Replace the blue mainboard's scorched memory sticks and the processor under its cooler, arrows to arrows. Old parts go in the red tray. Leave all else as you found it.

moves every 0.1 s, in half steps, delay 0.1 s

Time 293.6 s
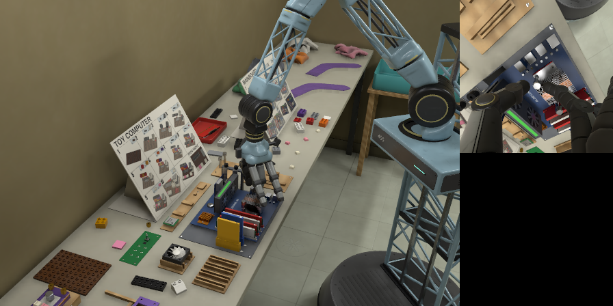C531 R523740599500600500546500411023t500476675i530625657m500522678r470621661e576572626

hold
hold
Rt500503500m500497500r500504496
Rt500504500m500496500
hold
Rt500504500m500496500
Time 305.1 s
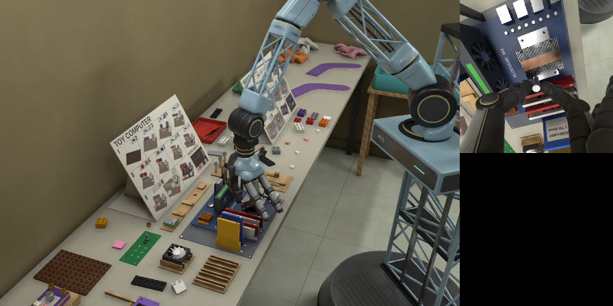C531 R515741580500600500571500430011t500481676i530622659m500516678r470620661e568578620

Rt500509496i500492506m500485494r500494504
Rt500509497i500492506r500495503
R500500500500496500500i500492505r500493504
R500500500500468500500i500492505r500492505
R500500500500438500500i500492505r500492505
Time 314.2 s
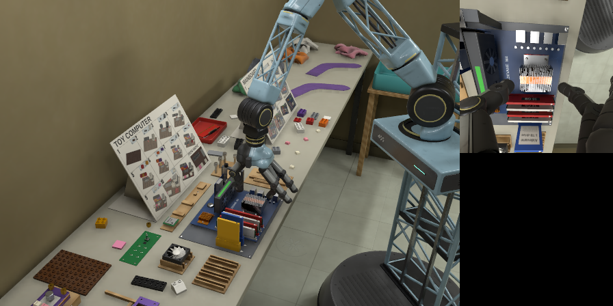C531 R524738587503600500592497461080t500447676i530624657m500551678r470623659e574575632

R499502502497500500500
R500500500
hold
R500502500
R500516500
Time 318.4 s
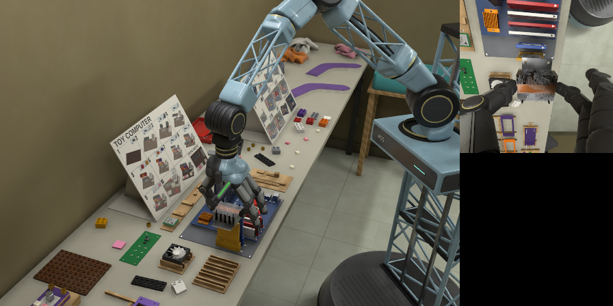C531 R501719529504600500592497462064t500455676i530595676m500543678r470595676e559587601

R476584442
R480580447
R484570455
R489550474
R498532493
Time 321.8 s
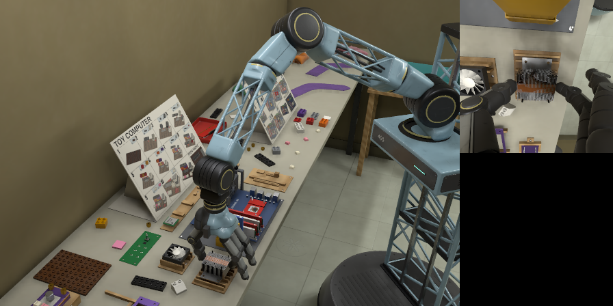C531 R494744515503600499592497462070t500453676i530595676m500546678r470595676e550604589

R500466500498500499500t500495500i500517491r500517490
R500478500i500516490r500516489
Ri500515489r500514490
Ri500511491r500511491
Ri500507494r500507494
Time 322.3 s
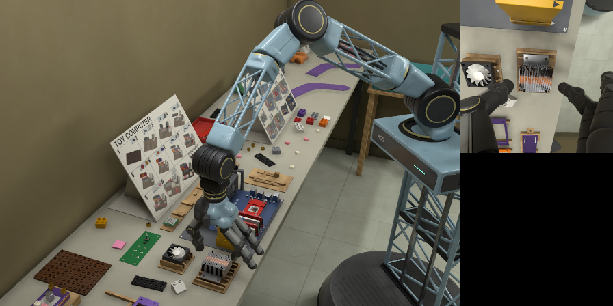C531 R494738515503600498592497462081t500446676i530617664m500551678r470617663e551601590

hold
Rt500494502m500506501
Rt500481504i500501499m500519503
Rt500473503m500531501
Rt500470499m500531498
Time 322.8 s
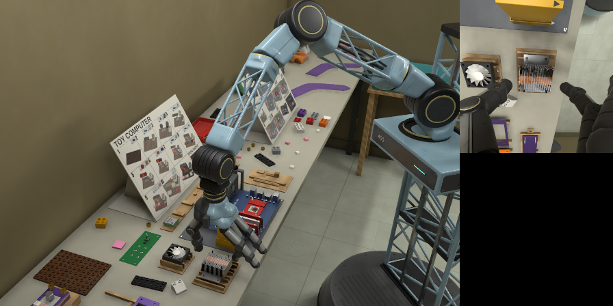C531 R494738515503600498592496462096t500440678i530624658m500559680r470624657e551602590

Rt500480498m500520497
Rt500490498
Rt500493498
hold
R500498503t500498499m500499500
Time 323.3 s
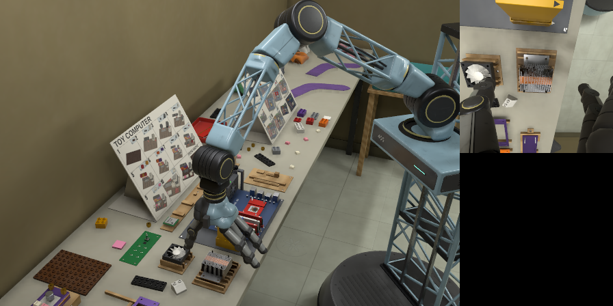C531 R494738515503600498592496462153t500409677i530624657m500590678r470624657e551602590

R506494515t500504500m500495500
R513488530t500508500m500492500
R519480547t500510499m500491499
R523476555502500501500t500510499m500490499
R526474562t500508499m500490499
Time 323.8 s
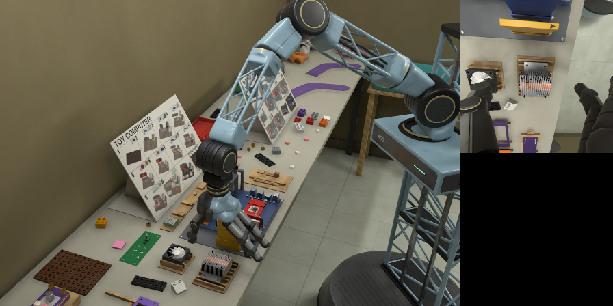C531 R497735521503600498592497462142t500416677i530624657m500581679r470624657e553597594

R527474568t500507500m500490500
R529472572t500506500m500490500
R529472572500502500500t500507499m500490500
R530476570t500507499m500489500
R529482572t500508499m500489500
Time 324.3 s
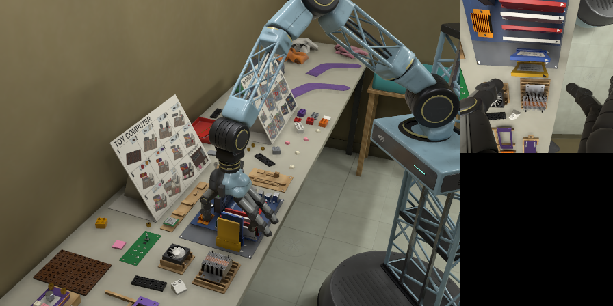C531 R504728539502600499592498461114t500428676i530624657m500565678r470624657e561584606

R530494573t500508500m500489500
R530506570t500508500m500489500
R528518569502500501500t500509500m500489495
R528528569t500509500m500488490
R529534567t500510500m500493492
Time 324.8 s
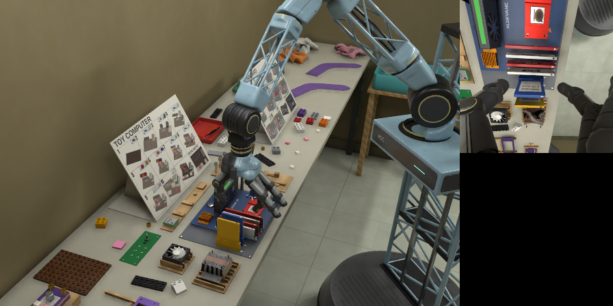C531 R513729560500600499592499461082t500440676i530624657m500545675r470624657e570576618

R528538566t500509500m500495492
R526540565t500509497m500496493
R527538563t500510492
R524536561502500501500t500511487
R523534555t500505492
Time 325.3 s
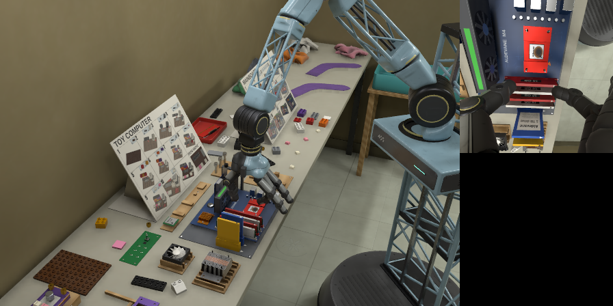C531 R520739578501600499592499461058t500455671i530624657m500536663r470624657e571577625

R519530547t500504493
R514524538t500502495
R508520519t500501502i500499501m500496499r500500501
R504514505t500498503i500501500m500501500r500501500e492510504
R500508500t500501500m500499500
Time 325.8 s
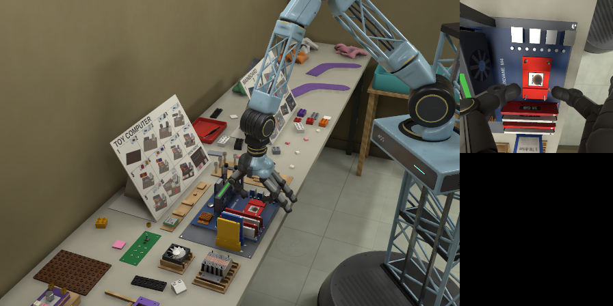C531 R524746587500600500592500461050t500461662i530624657m500534662r470625657e569579628

Rt500501497m500502500
Rm500501500
hold
R500502500
R498514499
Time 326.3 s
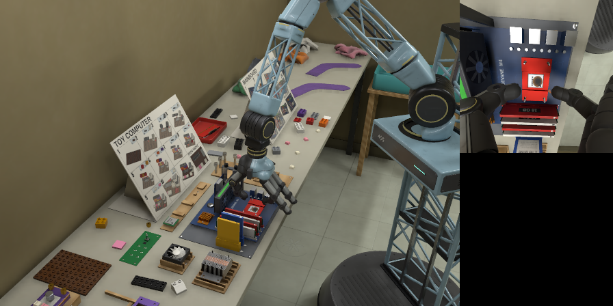C531 R524747587500600500592500461050t500462661i530624658m500536662r470623658e569579628

R498526496
R497532498
R500528500
R502522501
R500516500
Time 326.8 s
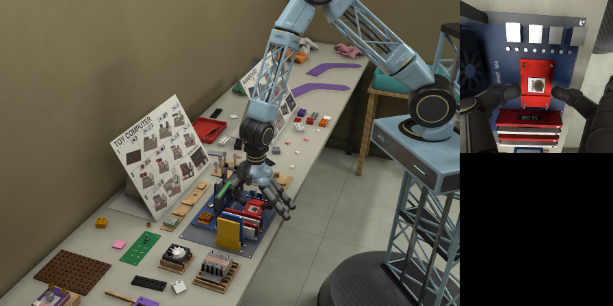C531 R524754587500600500592500461051t500462660i530624658m500536662r470623658e564584626

R500510500
R500506500
hold
hold
Ri500501499m500499500
Rt500502500i500499501m500495499r500499500
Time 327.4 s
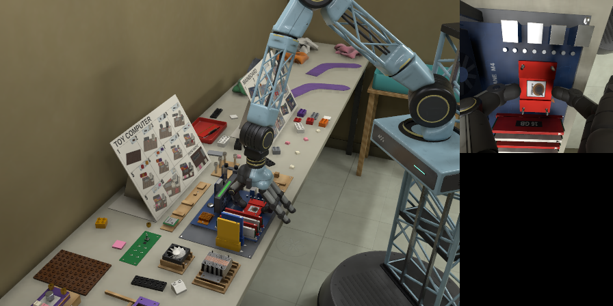C531 R524756587500600500592500461051t500462660i530624658m500536662r470623658e564585625

Rt500503499i500495504m500494498r500496504
Ri500493505r500494505
Rt500503499i500493505r500495504
Rt500503499i500492506r500496503
Ri500492505r500496503
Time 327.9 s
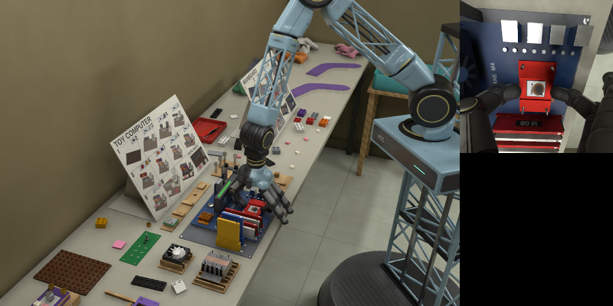C531 R524756587500600500592500461047t500463659i530614665m500533661r470615665e564585625

R500498500i500492505r500497502
R500490500i500493504r500497502
R500480500i500495503r500497502
R500472500r500496502
R500468500
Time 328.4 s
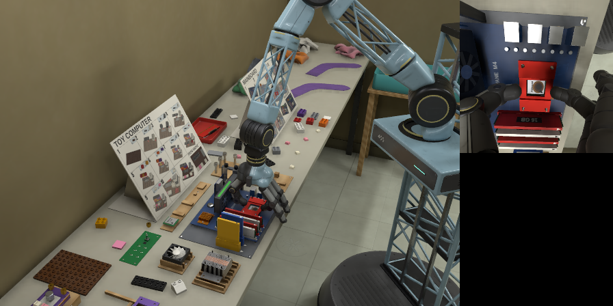C531 R524753587500600500592500461047t500463659i530605671m500533661r470611668e565584626

R500466500r500496502
R500472500r500495503
R498474496
R491462476
R481442453
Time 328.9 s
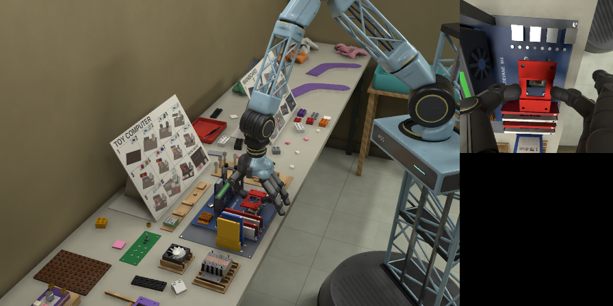C531 R523743585500600500592500461047t500463659i530604672m500533661r470604672e571578628

R474432435
R470432427
R467442420
R465454413
R463472407
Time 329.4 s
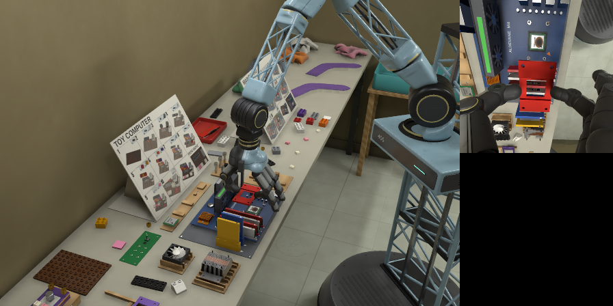C531 R515727565500600500592500461047t500463659i530604672m500533661r470604672e572574620

R459486401
R459496401
R459502401
R461512403
R462522404
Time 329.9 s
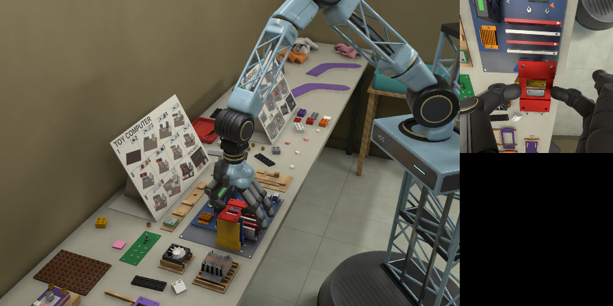C531 R505725541501600500592499461047t500463659i530604672m500533661r470604672e565581608

R463534407
R463542412
R468548423500500503500
R475546436
R486536462
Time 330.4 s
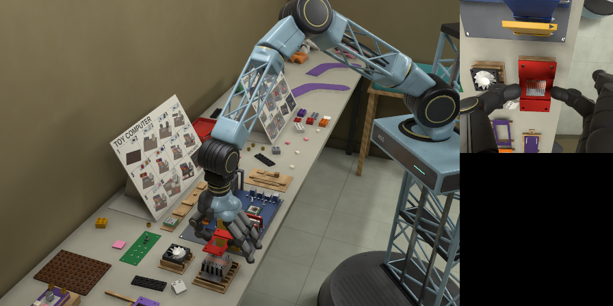C531 R495737516501600501592500461047t500463659i530604672m500533661r470604672e552599588

R496526489
R500512503
hold
hold
hold
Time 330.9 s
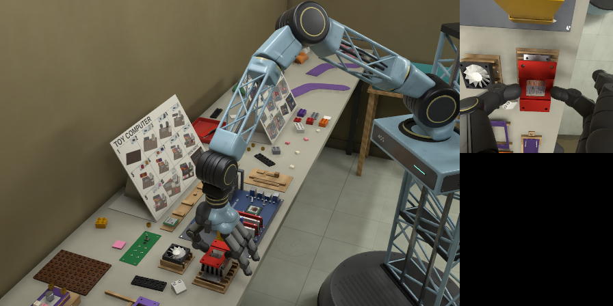C531 R494741514500600500592500461047t500463659i530604672m500533661r470604672e551601586

R499500502
hold
R500506500
R501512498
R501510498
hold
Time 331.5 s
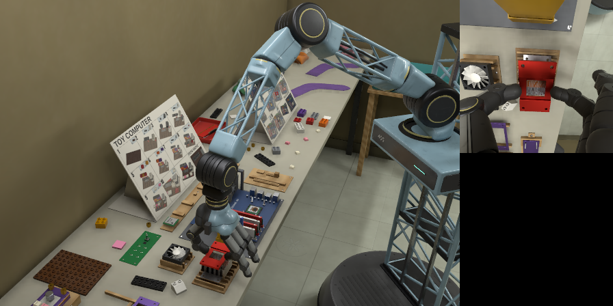C531 R494743514500600500592500461047t500463659i530604672m500533661r470604672e551603586

hold
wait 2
R500502500
R500506500e495506506
R500510500
R502508501
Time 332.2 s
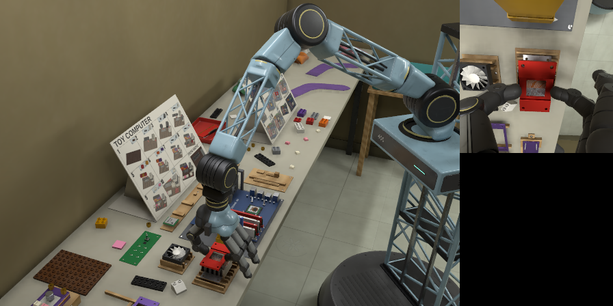C531 R494743514500600500592500461047t500463659i530604672m500533661r470604672e550604586

R502506501
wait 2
Rm500497499
R500500500t500501500m500499500
Rt500500501m500500501
Rm500501502
Rt500499501m500502502
R500498500m500501502
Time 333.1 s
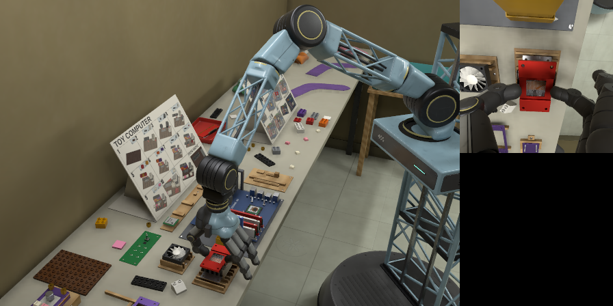C531 R494744514500600500592500461048t500463660i530604672m500534662r470604672e550604586

R500488500t500499501
R500478500m500500501
R499474502
R499476502t500499501i500503499r500503498
R500486500i500511493m500501500r500511493
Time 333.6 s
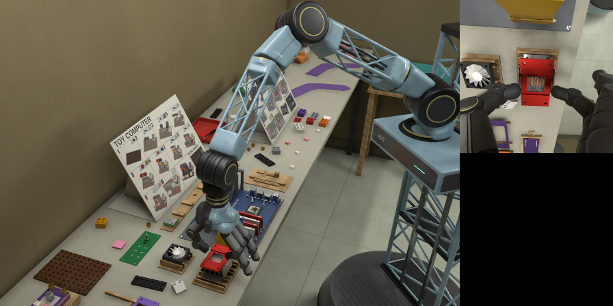C531 R494739514500600500592500461050t500462661i530605671m500535664r470604672e551601587

Ri500515490r500515490
Rt500499500i500514490m500502500r500514490
Ri500510492r500510492
R502500504t500501497i500506495m500499498r500507494
R509494522t500505496m500496496
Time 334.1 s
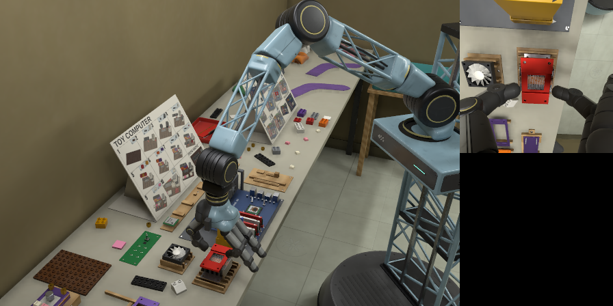C531 R495739514500600500592500461052t500461661i530622659m500536663r470623659e552601588

R516486542m500496496
R527474568m500496498
R533470585
R537468593t500501500
R539470595t500498501
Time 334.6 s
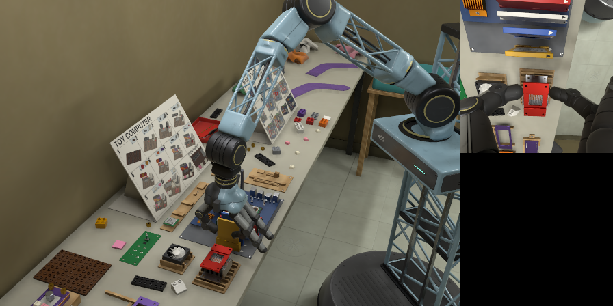C531 R501734530499600500592501461042t500466658i530624657m500531660r470624657e556591597

R538472596t500502499i500499501m500496499r500498502
R538478596t500502500i500500499m500499500r500501500
R538500596m500501500
R537522593i500502498
R536536592i500505496
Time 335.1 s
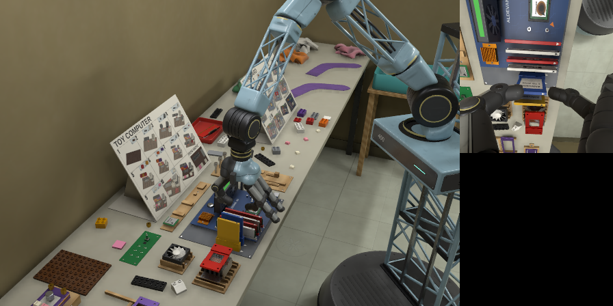C531 R511730556499600500592501461040t500467658i530621661m500530660r470625657e567578613

R537542591
R537546591i500502498
R535546587
R531542581
R527536568
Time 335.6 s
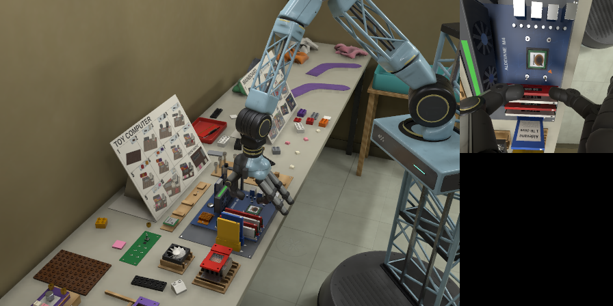C531 R522743582500600500592501461040t500467658i530624657m500531660r470624658e570578625

R517528540
R505520514
R500510500
hold
hold
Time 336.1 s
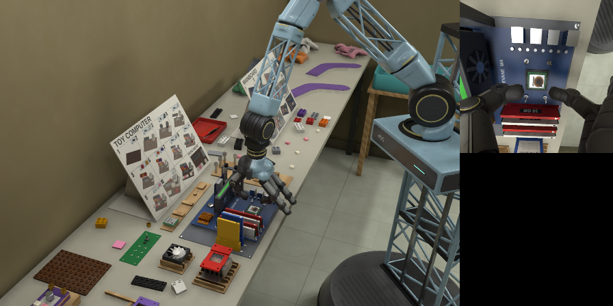C531 R524748588500600500592500461040t500468658i530624657m500531660r470624658e569579627

hold
R498516499498498499500
R498530499e481526506
R500536500e478526499
R500528500
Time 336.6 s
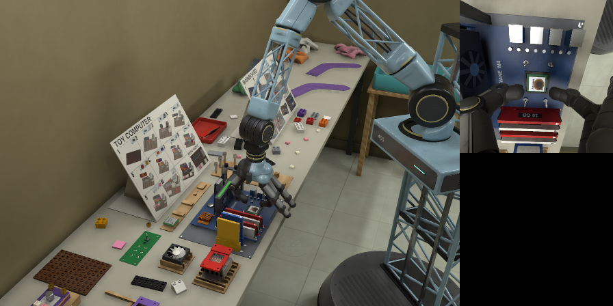C531 R524753587500600500592500462040t500468658i530624657m500531660r470624658e566583627

R500516500
hold
hold
hold
hold
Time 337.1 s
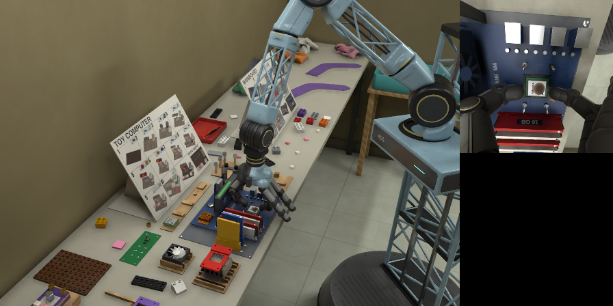C531 R524755587500600500592500462040t500468658i530624657m500531660r470624658e564585627

R500504500
R500508500
R500508500
R500506500
hold
hold
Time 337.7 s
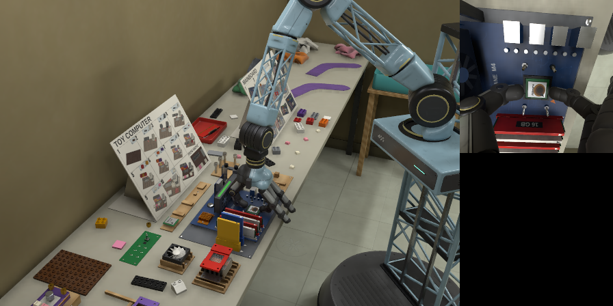C531 R523756587500600500592500462040t500468658i530624657m500531660r470624658e563586626

R502500501
hold
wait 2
Rt500504500m500497501
Rt500505500m500495501
Rt500505500m500495500
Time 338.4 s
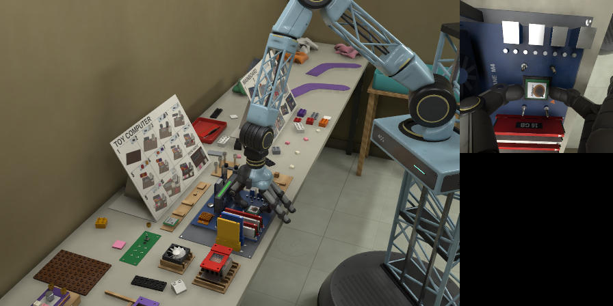C531 R524756587500600500592500462037t500469658i530624657m500529660r470624658e563586626

Rm500495500
Rt500498500m500499500
Rt500500499i500499501m500496498r500499500
Rt500502498i500493506m500494497r500495504
Rm500494497r500492507
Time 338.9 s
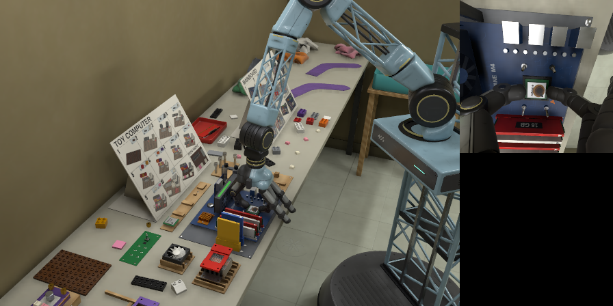C531 R524756587500600500592500462032t500471658i530624658m500526660r470622660e563586626

Rt500503499i500492506m500493498r500493506
Ri500492506r500494504
Ri500492506r500495504
Ri500492505m500493497r500497502
Ri500492505
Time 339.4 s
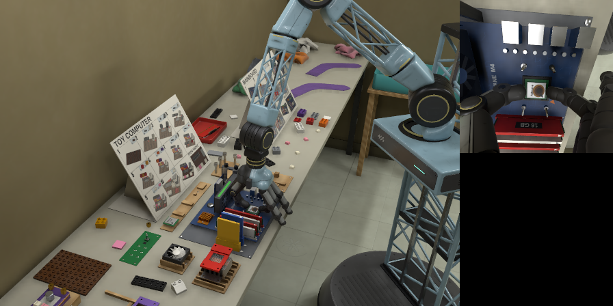C531 R524756587500600500592500462032t500471658i530611668m500526660r470608670e563586626

Ri500492505
R500498500i500492505r500499501
R500494500
R500488500
R500480500
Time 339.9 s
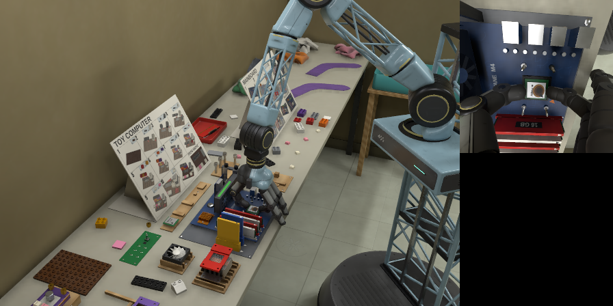C531 R524756587500600500592500462032t500471658i530600674m500526660r470608670e564585626

R498474499
R498468499500500500500
R499452502500502500500
R500430507500508500500t500503499i500500499m500496499r500502499
R498414516500512500500t500500501i500525482m500502502r500519485
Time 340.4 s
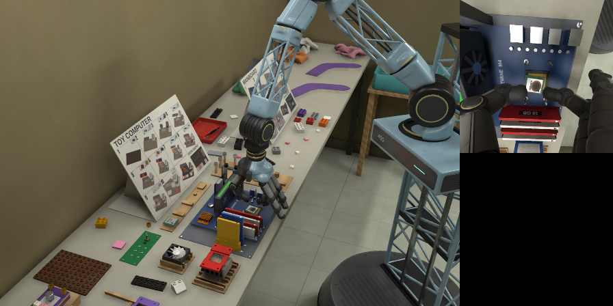C531 R523746588500600500592500460023t500474657i530599675m500520658r470606672e572577629

R498442513t500503501i500526482m500499503
Rt500504501m500498502
R498502499t500505500m500496501
Rt500505500m500495500
R502500501500502500500t500504500m500495500
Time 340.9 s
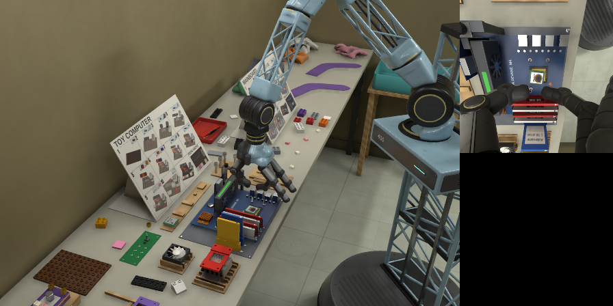C531 R523736590500600500590500456016t500478658i530625657m500517660r470624657e577573632

Rt500504500m500495500
Rt500504500m500495500
Rt500504500m500495500
Rt500504500m500495500
Rt500502500m500499500
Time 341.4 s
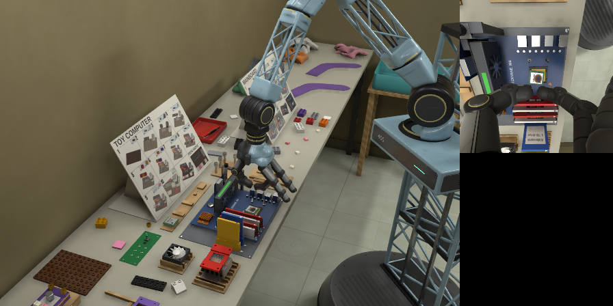C531 R523736590500600500589500455003t500483658i530625657m500509660r470625657e577573631

R500512497500502500500t500497500m500508500
R498530493500504500500t500493500m500512500
R496548489500506500500t500490500m500513500
R494558485500506500500t500489500m500512500
R497554488500504500500t500488501m500512500
